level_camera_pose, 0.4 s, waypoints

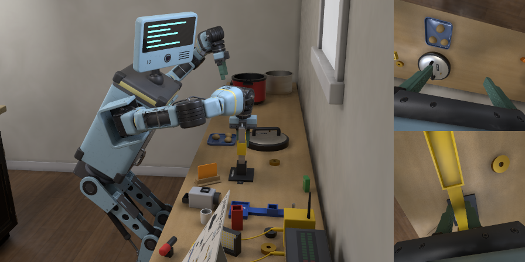R 174 679 1752, 0 100 0, 99 0 -16, 25. L 124 483 2216, 21 98 -5, 17 1 99, 110. Base. Camera 792, -1 33 94, 100 3 0
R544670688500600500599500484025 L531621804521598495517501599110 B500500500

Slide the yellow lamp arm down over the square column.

R544678688500600500599500484015
